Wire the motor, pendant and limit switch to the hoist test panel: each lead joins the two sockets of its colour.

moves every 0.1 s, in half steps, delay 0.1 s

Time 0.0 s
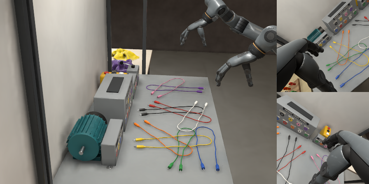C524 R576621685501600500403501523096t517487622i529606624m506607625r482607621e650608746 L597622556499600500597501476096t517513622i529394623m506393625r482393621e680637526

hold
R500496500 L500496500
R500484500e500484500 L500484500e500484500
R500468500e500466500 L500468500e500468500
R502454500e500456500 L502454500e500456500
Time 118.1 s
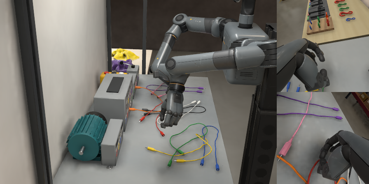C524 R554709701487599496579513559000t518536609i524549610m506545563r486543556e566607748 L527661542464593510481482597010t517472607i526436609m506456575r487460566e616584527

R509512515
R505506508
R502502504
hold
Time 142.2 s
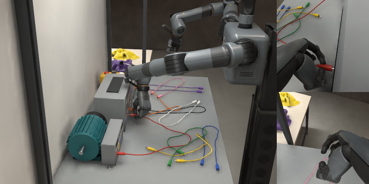C524 R551661776464593498538517591010t517528608i526564609m506544575r487540567e642587773 L500702634462592509453472584000t514466608i525445609m506455563r486457556e543614585

L492500501
hold
L496500500t505485492i499514491m500500501
Lt506483491i499516489
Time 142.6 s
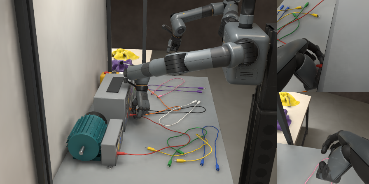C524 R551661776463593498538517591010t517528608i526564609m506544575r487540567e642587773 L499702635462592509453472584000t514466607i525445609m506455563r486457556e543615585

Lt506481489i499518487
L496500500500498502500t507478487i499520484
L492498501500492502500t507476486i498522483
L488498503500484500500
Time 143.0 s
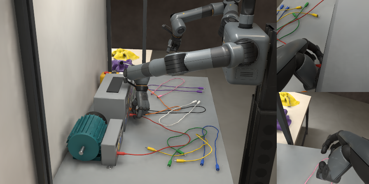C524 R551661776463593498538517591010t517528608i526564609m506544575r487540567e641587773 L499702634461592509452472583000t513465606i525446608m506455564r486457556e543615586

L488500503500482500500t509479489i499520485
L488502505500482500500i498521484
L484500505502486500500t511480489i498522483
L484500504502490500500t511478488i498523483
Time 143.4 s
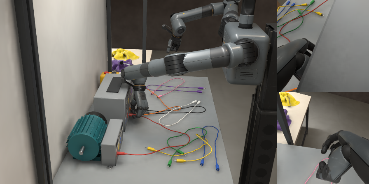C524 R551661776463593498538517591010t517528608i526564609m506544575r487540567e641587773 L497702635460592504443472577000t510462605i525446609m506455564r486457556e542616588

L484500502
L482500502
L478502504
L476502504i498524481
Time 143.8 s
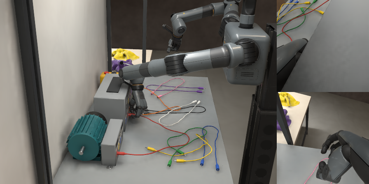C524 R552661776463593498538517591010t517528608i526564609m506544575r487540567e641587773 L495702635461592503439471574000t509460605i525445609m506455564r486457556e542617590

L478502504
hold
hold
L492500501500510500500
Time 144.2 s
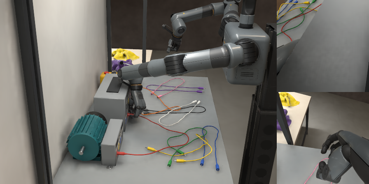C524 R552661776463593498538517591010t517528608i526564609m506544575r487540567e641587773 L494702635460592503439471574000t508459604i525445609m506455564r486457556e542617591

L498500500500518500500
L500500500500520500500
L502500500500518500500
L502500500
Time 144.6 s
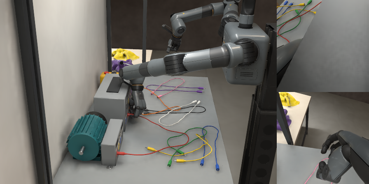C524 R551661776464593498538517591010t517528608i526564609m506544575r487540567e642587773 L494702635461592507446471579000t508460605i525445609m506455564r486457556e542616588

hold
hold
Lt507489495i499514492
Lt499500500i500501500
Lt500501500i500499500
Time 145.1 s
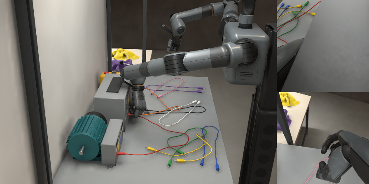C524 R551661776464593498538517591010t517528608i526564609m506544575r487540567e642587773 L494702635461592508449471581000t508461605i525445610m506455564r486457556e542615588

Lt500501499i500499499
Lt501501499i500499499
Lt501502499i500498499
Lt504509502i501491499m500501504r500501504
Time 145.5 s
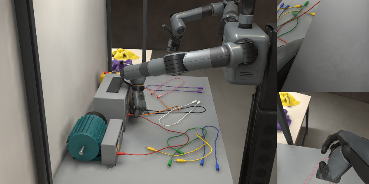C524 R551661776464593498538517591010t517528608i526564609m506544575r487540567e642587773 L494702635461592508450471582000t508463605i525443610m506455564r486457556e542615588

Lt506512503i501490499m500500506r500501505
Lt508509502i501493499m500500506r500500506
Lt506503501i500499500m500500506r500501506
Lt507502501m500500505r500501505
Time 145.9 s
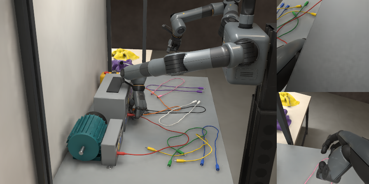C524 R551661776463593498538517591010t517528608i526564609m506544575r487540567e642587773 L495702635461592508450471582011t513471607i526434608m506456570r487458562e542616588

L498498498t507502501m500501504
L510492497t507502501r500501502
L529478493
L559464488500500498500m500500501
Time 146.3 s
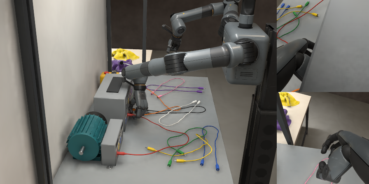C524 R551661776464593498538517591010t517528608i526564609m506544575r487540567e642587773 L497701635461592508450471582010t519472608i526435609m506456574r487460566e542615587

L589454483498506498500t498500500
L595456463494512499500t497499500
L577472424492522499500
L552490395490528499500
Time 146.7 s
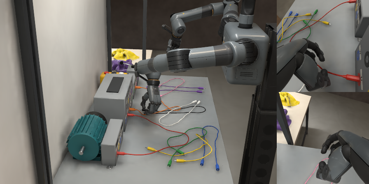C524 R551661776463593498538517591010t517528608i526564609m506544575r487540567e642587773 L516692626461592509459474587010t518472608i526435609m506456575r487460566e546605571

L531504383488532499500
L520510378486534499500
L515512378486534501500
L513514380486534503500e561468428
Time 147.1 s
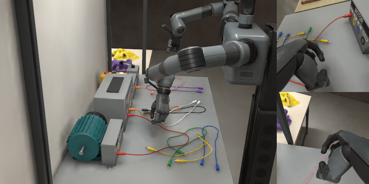C524 R551661776464593498538517591010t517528608i526564609m506544575r487540567e642587773 L521693603463592510479481596010t518472608i526435609m506456575r487460566e553600556

L515518378486532503500
L513520386488528503500
L512524398492522503500
L508522419494514503500
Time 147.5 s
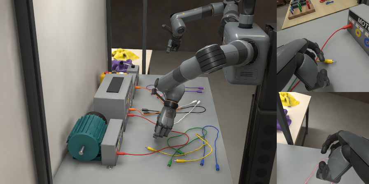C524 R551661776463593498538517591010t517528608i526564609m506544575r487540567e641586773 L524697578463592511502490599010t518472608i526435609m506456575r487460566e568595541

L505516445496506502500
L503510470
L501504488500500500500
L500500498
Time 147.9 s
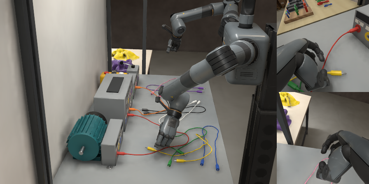C524 R551661776464593498538517591010t517528608i526564609m506544575r487540567e641586773 L525700567462592511507491599010t518472608i526435609m506456575r487460566e577594535

hold
hold
L489516507
L477532514
L479540514
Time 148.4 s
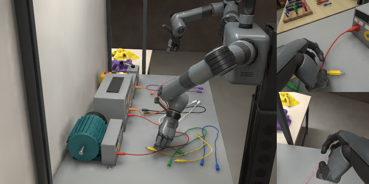C524 R551661776463593498538517591010t517528608i526564609m506544575r487540567e641586773 L523703568462592511507491599010t518472608i526435609m506456575r487460566e576595536

L485540509
L492532505e474516519
L498522500500498500500
L500516498
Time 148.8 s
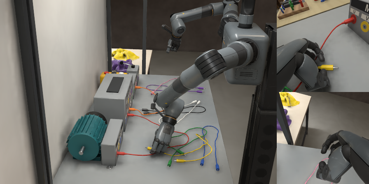C524 R551661776464593498538517591010t517528608i526564609m506544575r487540567e641586773 L520711570463592510507491599010t518472608i526435609m506456575r487460566e568600541

L502512500
L500506500
hold
Lt499500500
hold
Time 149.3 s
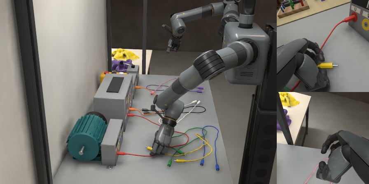C524 R551661776463593498538517591010t517528608i526564609m506544575r487540567e641586773 L520712570462592510506492599010t518472607i526435608m506456575r487460566e567601541

Lt500498500i500502500
Lt500496501i500504501
hold
Li500504500
Li499505500
Li499505500
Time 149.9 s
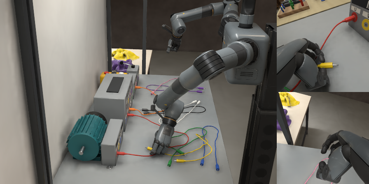C524 R551661776463593498538517591010t517528608i526564609m506544575r487540567e641586773 L520712570462592510506492599005t518469607i525439609m506456575r487460566e567601541

Lt499504500i499505500
Lt500493497i499508496m500500498r500500499
Lt502483492i499516490m500500497r500500497
Lt503475487i498520484
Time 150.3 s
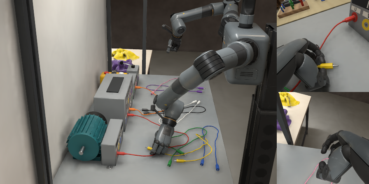C524 R551661776463593498538517591010t517528608i526564609m506544575r487540567e641586773 L520712570462592510506491599002t518469607i525444608m506456574r487460566e567601541

Lt504476488m500500497r500500497
Li498520485m500500497r500500497
Lm500500497
Lm500500497r500500497
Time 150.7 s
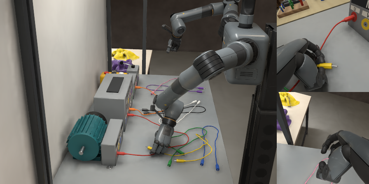C524 R551661776464593498538517591010t517528608i526564609m506544575r487540567e641586773 L520712570462592510506491599000t516466606i525445607m506456570r487460562e567601541

Lm500500497r500500497
L502502498
L496494502t505477488i498521485m500500497r500499498
L488486505
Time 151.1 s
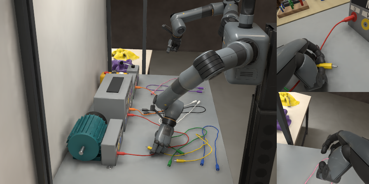C524 R551661776464593498538517591010t517528608i526564609m506544575r487540567e641586773 L520712570462592510506491599000t516465606i525445607m506456567r487460559e567601541

L475482512t506479489i498520486m500500497r500499498
L466480519t507483492i499517489m500500497r500499498
L454474526t507487494i499514492r500499498
L450464527t506490496i499511494m500499498
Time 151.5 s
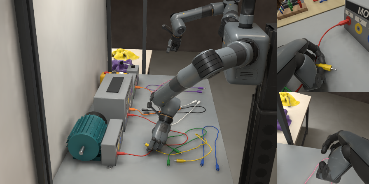C524 R551661776464593498538517591010t517528608i526564609m506544575r487540567e641586773 L514708573463592510506491599000t513465606i525445608m506456564r487458557e565600544

L473448507502492500500r500499499
L502438482506482497500i499512493m500499500r500499500
L526446459510474497500t505488495
L537464444510470497500t505486494i499514491
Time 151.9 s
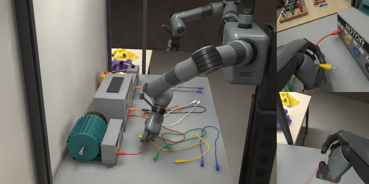C524 R551661776464593498538517591010t517528608i526564609m506544575r487540567e641586773 L510698574463592510500490599000t514466607i525445609m506455562r486457556e567595542

L534486438510470497500t506483492i499516489
L521504442510470497500t506481490i499518487
L482514460510472497500i499518488
L442516483508476497500t505486494i499514491m500500499
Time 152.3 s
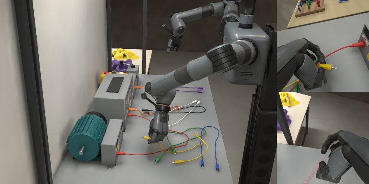C524 R551661776463593498538517591010t517528608i526564609m506544575r487540567e641586773 L517694562462592508477482596000t514465607i525445609m506455563r486457556e577592535

L426518501504486498500t506488495i499513492e447518533
L432518506t506485493i499515490m500500501
L446516507500498500500t507482491i499517488m500500501
L464518503t507480489i499519486
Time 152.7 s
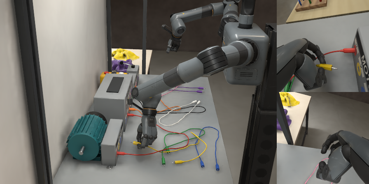C524 R551661776464593498538517591010t517528608i526564609m506544575r487540567e642587773 L501698560463593507466479592000t514465607i525445609m506455563r486457556e567597542

L476518500t507478487i498521484
L486516499t507478488i499520485
L492508501t507483491i499517488m500500499r500499499
Lt506487494i499513492
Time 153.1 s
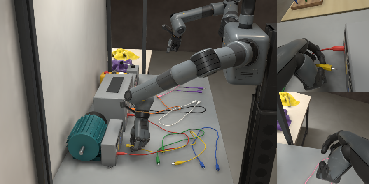C524 R551661776464593498538517591010t517528608i526564609m506544575r487540567e642587773 L497702561463593507465479591000t513465606i525445609m506455563r486457556e564600544

Lt506489495i499511493
hold
Lm500500501r500501501
hold
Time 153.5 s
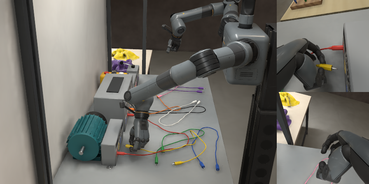C524 R551661776464593498538517591010t517528608i526564609m506544575r487540567e642587773 L497702561463593507465479591000t514466607i525445609m506455562r486456555e564600544

hold
L496500500500490498500
L490500501500482496500
L486500501500482496500
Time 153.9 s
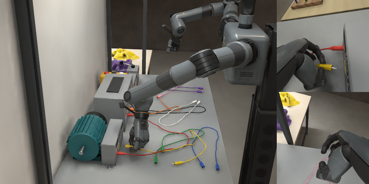C524 R551661776464593498538517591010t517528608i526564609m506544575r487540567e642587773 L496702561464593506461479590000t514466607i525445609m506455563r486457556e562601546

L484502502500488496500
L486500501500494498500
L488500501
L492500499
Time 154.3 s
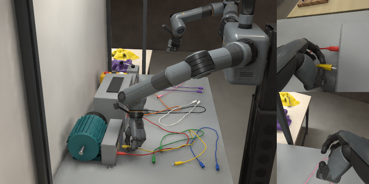C524 R551661776464593498538517591010t517528608i526564609m506544575r487540567e642587773 L493702561465594503453480586000t514466607i525445609m506455563r486457556e560602548

L492500501
hold
hold
Lt506486494i499514491
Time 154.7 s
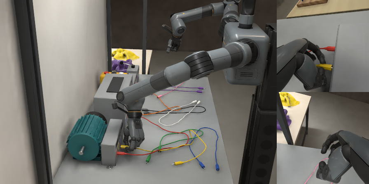C524 R551661776463593498538517591010t517528608i526564609m506544575r487540567e642587773 L492702561465594503453480586000t514466607i525445609m506455563r486457556e559603549

Lt506483492i499516489
L496498500500498500500t507480489i499519486
L492498501500492500500t507478487i498521484
L488500503500486500500t508476486i498523482
L486500503500482500500
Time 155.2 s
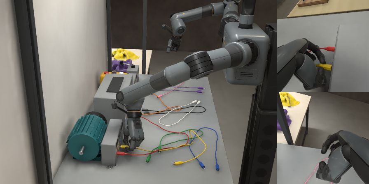C524 R551661776463593498538517591010t517528608i526564609m506544575r487540567e642587773 L491702561465594502451480585000t513465606i525445609m506455563r486457556e559603549

L484500503500482500500
L486500503500486500500
L484498505500492500500
L484498503
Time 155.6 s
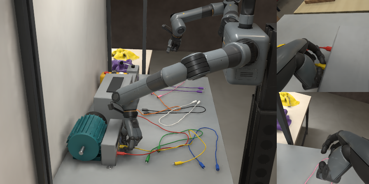C524 R551661776463593498538517591010t517528608i526564609m506544575r487540567e642587773 L489702561466594497440481578000t510462605i525446609m506455563r486457556e556606553

L482500504500498502500
L478500506
R496502500500502500500 L474500506
R496502502 L476500506t513481489
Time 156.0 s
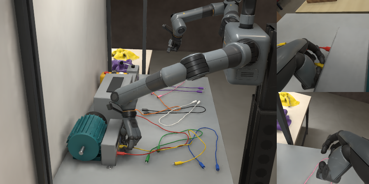C524 R552661776463593498538517591010t517528608i526564609m506544575r487540567e641587773 L488702561465594496439481577000t509461605i525446609m506455563r486457556e555607554

hold
hold
hold
L490500505502510498500
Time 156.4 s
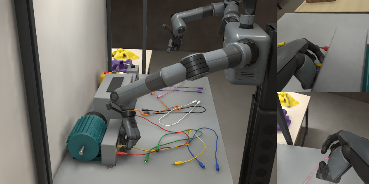C524 R552661776463593498538517591010t517528608i526564609m506544575r487540567e641587773 L487702561465593496439480577000t509460605i525445609m506455563r486457556e555607554

L496500502502518498500
L500500502500518498500
R496502500 L504500500500516500500t511481489
L504500502500510500500
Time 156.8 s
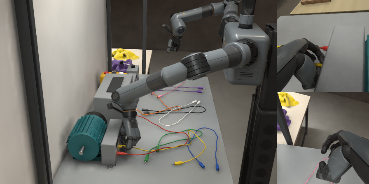C524 R552661776463593498539517591010t517528608i526564609m506544575r487540567e642587773 L488702561465594500447480582000t510461605i525445609m506455563r486457556e556605552

hold
R500500498500498500500 L502500502
hold
R500500500 Lt508484491i499517487
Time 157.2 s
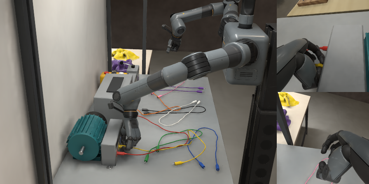C524 R551661776463593498538517591010t517528608i526564609m506544575r487540567e642587773 L488702561465594502450480584000t510462606i525445609m506455563r486457556e557605551

Lt503494498i500507497
Lt500501500i500500501
Lt500501500i500499500
Lt500501499i500498499
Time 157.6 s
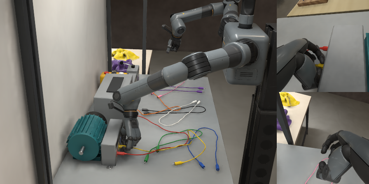C524 R551661776463593498538517591010t517528608i526564609m506544575r487540567e641587773 L488702561465594502450480584000t509464606i525445610m506455563r486457556e557605551

R502500502 Lt500501499i500498499
Lt502505500i501494499m500501502r500501502
L500500500t506509501i501491499m500501505r500501505
Lt507508502m500500506r500503506
